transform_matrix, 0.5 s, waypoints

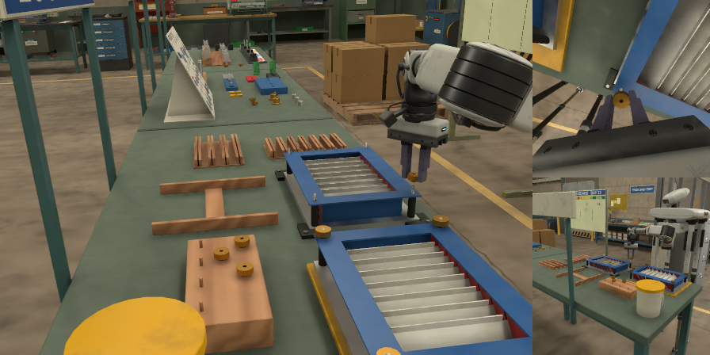R 472 -215 111, 0 0 -100, 59 -81 0, 27. Base. Camera 897 719 488, -11 -93 -36, -99 13 -3
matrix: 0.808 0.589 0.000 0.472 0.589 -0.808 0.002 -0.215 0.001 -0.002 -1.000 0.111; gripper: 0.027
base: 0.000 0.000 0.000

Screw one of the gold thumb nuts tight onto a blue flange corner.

matrix: 0.808 0.589 0.000 0.472 0.589 -0.808 0.004 -0.214 0.003 -0.003 -1.000 0.087; gripper: 0.000
